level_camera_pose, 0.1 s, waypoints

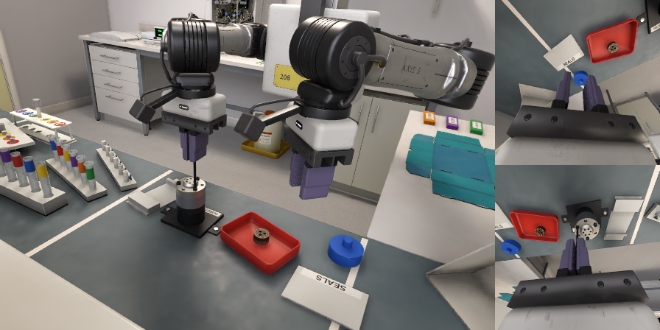R -76 248 523, 0 100 0, -89 0 46, 3. L 100 225 393, 0 100 0, -28 0 96, 24. Base. Camera 414, 3 46 89, 100 -6 0
R481562381500600500411500546003 L525556348500600500472500596024 B500500500

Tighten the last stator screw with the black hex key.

R481562381500600500420500560000 B500499500
